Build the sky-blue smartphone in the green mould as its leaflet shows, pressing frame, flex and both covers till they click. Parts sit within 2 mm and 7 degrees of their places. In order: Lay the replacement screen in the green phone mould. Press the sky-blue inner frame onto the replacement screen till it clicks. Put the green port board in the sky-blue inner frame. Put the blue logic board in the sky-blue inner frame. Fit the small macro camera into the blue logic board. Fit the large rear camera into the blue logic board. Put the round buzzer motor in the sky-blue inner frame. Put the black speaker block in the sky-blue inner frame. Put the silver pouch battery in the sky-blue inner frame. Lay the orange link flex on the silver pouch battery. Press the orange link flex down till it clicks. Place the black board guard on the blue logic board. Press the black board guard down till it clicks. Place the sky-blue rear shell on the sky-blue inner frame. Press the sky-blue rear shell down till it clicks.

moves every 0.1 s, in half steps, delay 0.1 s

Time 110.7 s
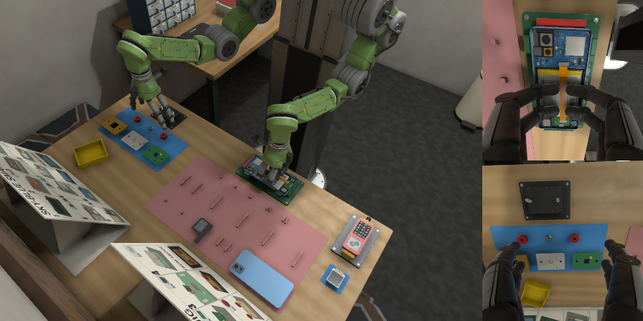C552 R422699453500600500579500439126t518426647i518574647m482574647r482426647e480660498 L523718404500600500561500580007t518511630i518488630m482489631r482511631e580664455

Lt500497501i500504501m500505500r500495500
Lt500497500i500505500m500505500r500495500
Lt500496500i500505500m500504500
Lt500499499i500503498m500503498r500497498
L502500501500498500500t500494496i500510494m500511493r500489493
L502504501500496500500t500488491i500518486m500519486r500481486
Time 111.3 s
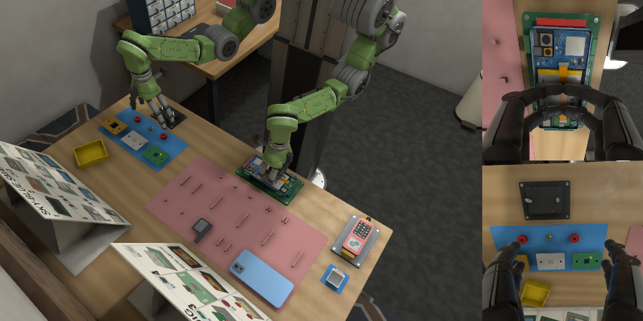C552 R422699453500600500579500439126t518426647i518574647m482574647r482426647e480660498 L523718404500600500561500580000t518507631i518493631m482493631r482507631e580664455

L501504503t500485489i500522483m500523482r500477482
L501504503499504502500r500477482
L502502501499508502500
L502504501
L502504501
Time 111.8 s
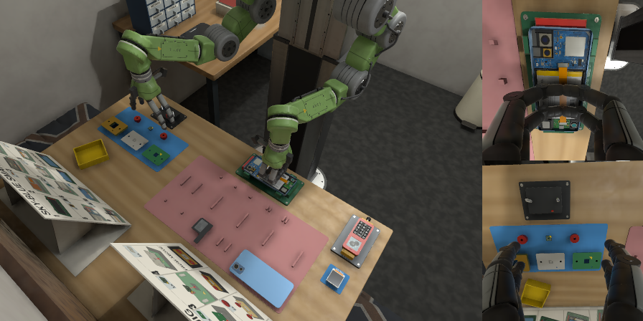C552 R422699453500600500579500439126t518426647i518574647m482574647r482426647e480660498 L523719404500600500561500579000t518505629i518495629m482494630r482506630e580665456

L502506501
L502506501
hold
L504502502
L504494502
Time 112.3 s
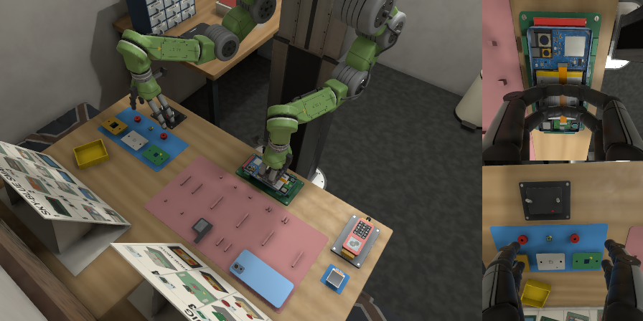C552 R422699453500600500579500439126t518426647i518574647m482574647r482426647e480660498 L523720404500600500562500579000t518505629i518495629m482494630r482506630e580665456

L502486501
L500482500500500500500
L502484501
hold
hold
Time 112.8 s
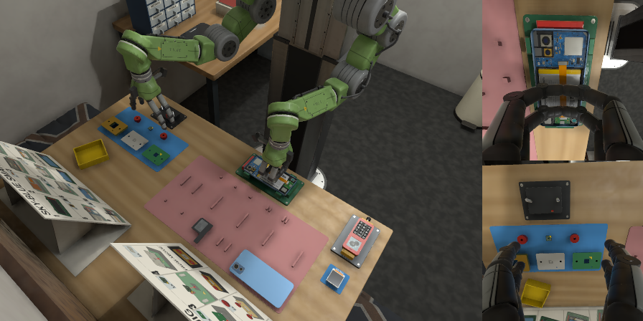C552 R422699453500600500579500439126t518426647i518574647m482574647r482426647e480660498 L523717404500600500562500578000t518505629i518495629m482494630r482506630e580664456

hold
L483490485500514500500t500490492i500517487m500519485r500481485e480508482
L462484469500532500500t500504498i500501496m500502495r500498495e458510463
L439486452500550500500t500519502i500481501m500482500r500519500e438510444
L428494442500560500500t500523502i500474502m500478501r500522501
